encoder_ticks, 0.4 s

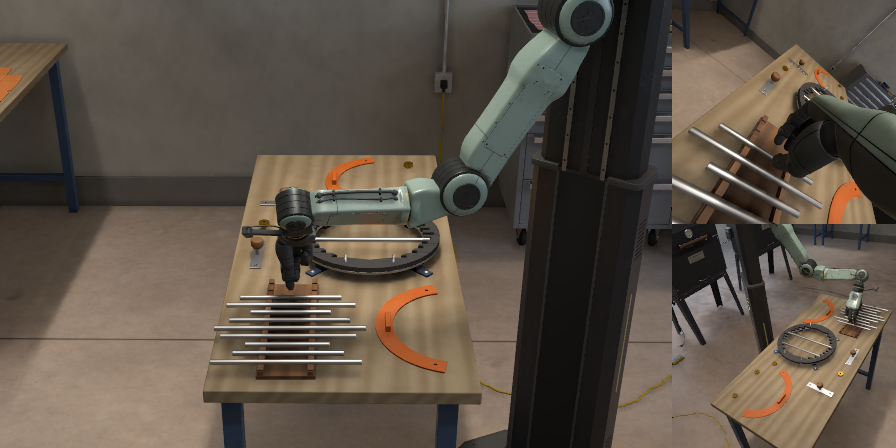R joints 42 25 68 -37 -99 97, 400 -461 78, 0 0 -100, -80 -60 0, 15, tips 19 39 149, 31 73 150, 8 74 150, -13 48 80. Torso joints 803. Base. Camera 1795 725 1140, -71 -54 -45, -60 80 0
2531,2337,2820,1630,920,3149,15,19,39,149,31,73,150,8,74,150,-13,48,80,803,0,0,2048

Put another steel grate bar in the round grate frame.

2534,2342,2754,1635,970,3183,15,19,39,148,31,73,150,8,74,150,-13,48,79,803,0,0,2048
